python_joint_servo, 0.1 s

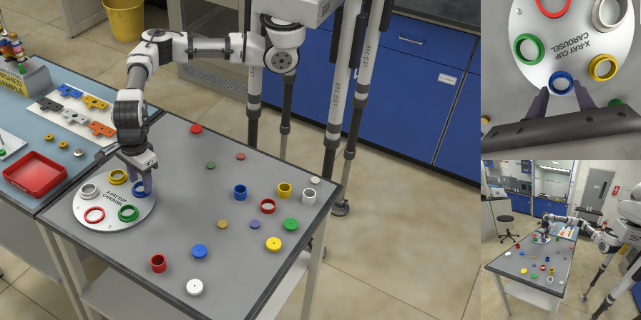R joints 60 94 -84 94 -86 95 -135, 768 -118 44, 1 0 -100, -18 -98 0, 48. Torso joints 523. Base. Camera 1393 579 972, -62 -39 -69, -53 85 0
arm.servo_j([1.039, 1.637, -1.471, 1.636, -1.502, 1.661, -2.355])
arm.gripper.move(0.048)
torso.move(0.523)
base.move(0.000, 0.000, 0.000)

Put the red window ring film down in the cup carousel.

arm.servo_j([1.020, 1.655, -1.452, 1.710, -1.474, 1.673, -2.259])
arm.gripper.move(0.054)
